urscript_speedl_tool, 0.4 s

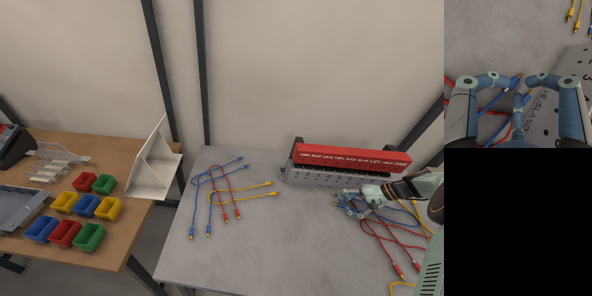R 506 673 418, -59 78 21, -9 -32 94, 27, tips 0 -22 132, 19 11 133, -19 11 132. Base. Camera 1561, 0 66 75, 100 0 0

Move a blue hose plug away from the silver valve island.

speedl(in_tool([-0.016, -0.008, 0.048, -0.02, -0.01, 0.02]), a=5)
rq_move(206)
set_thumb([0.000, 0.000, 0.000])
set_index([0.000, 0.000, 0.000])
set_middle([0.000, 0.000, 0.000])
set_base([0.000, 0.000, 0.000])
